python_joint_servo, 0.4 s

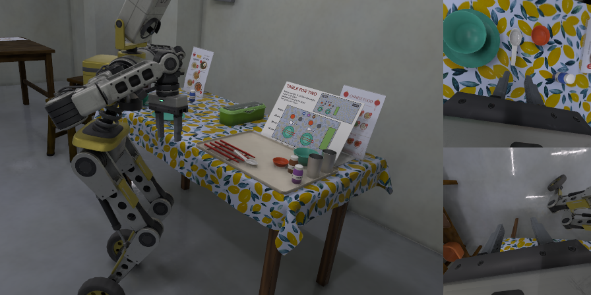R joints 119 99 -90 130 -80 112 -26, 270 -400 247, 8 -5 -100, -85 53 -9, 56. L joints 90 129 -95 95 -115 86 98, 55 714 128, -24 34 -91, 77 64 4, 32. Torso joints 338. Base. Camera 467 -1417 646, -4 92 -38, 99 8 9
right.servo_j([2.073, 1.726, -1.573, 2.261, -1.393, 1.954, -0.457])
right.gripper.move(0.056)
left.servo_j([1.574, 2.251, -1.654, 1.653, -2.004, 1.505, 1.709])
left.gripper.move(0.032)
torso.move(0.338)
base.move(0.000, 0.000, 0.000)

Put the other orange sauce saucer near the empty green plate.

right.servo_j([2.072, 1.729, -1.576, 2.263, -1.395, 1.951, -0.458])
left.servo_j([1.628, 2.193, -1.663, 1.950, -1.993, 1.563, 1.888])
torso.move(0.339)
